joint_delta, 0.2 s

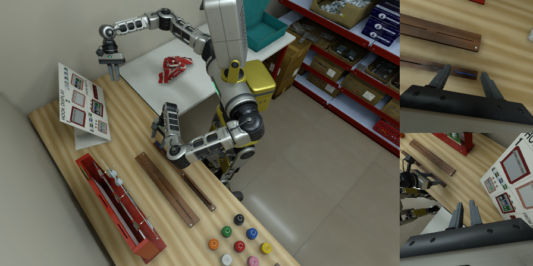R joints 107 58 -100 78 -58 79 -56, 523 -291 325, 14 48 -87, 96 -28 0, 15. L joints 70 1 -102 95 -137 96 123, 401 -33 83, 45 20 -87, 40 -92 0, 69. Torso joints 474. Base. Camera 381 631 1147, -16 -51 -84, -96 29 1

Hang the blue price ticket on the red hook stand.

L496500496494496493499500 B500500500
